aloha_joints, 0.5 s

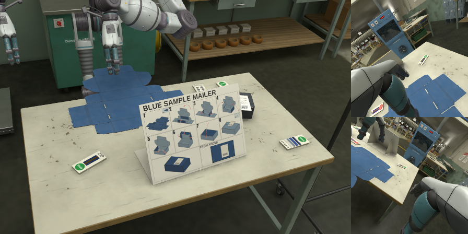R joints -25 45 41 140 55 -73 12, 380 -459 212, 1 1 -100, 100 7 1, 119, tips 21 -13 152, 30 129 154, 6 130 154. L joints 63 19 -60 118 21 -104 63, 600 -85 235, 0 0 -100, -100 6 0, 119, tips 22 13 152, 30 -129 154, 6 -130 154. Torso joints 532. Base. Camera 1908 -370 1019, -71 33 -62, 37 93 8
[1.101, 0.328, -1.044, 2.058, 0.370, -1.820, 1.102, 1.00, 0.022, 0.013, 0.152, 0.030, -0.129, 0.154, 0.006, -0.130, 0.154, -0.433, 0.793, 0.711, 2.446, 0.953, -1.269, 0.204, 1.00, 0.021, -0.013, 0.152, 0.030, 0.129, 0.154, 0.006, 0.130, 0.154, 0.532, 0.000, 0.000, 0.000]

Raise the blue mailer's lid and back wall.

[1.118, 0.604, -0.904, 1.947, 0.832, -1.363, 0.499, 0.91, 0.022, 0.005, 0.153, 0.030, -0.122, 0.154, 0.006, -0.123, 0.154, -0.164, 1.064, 0.309, 2.364, 1.209, -1.055, -0.076, 0.91, 0.021, -0.005, 0.153, 0.030, 0.122, 0.154, 0.006, 0.123, 0.154, 0.532, 0.000, 0.000, 0.001]
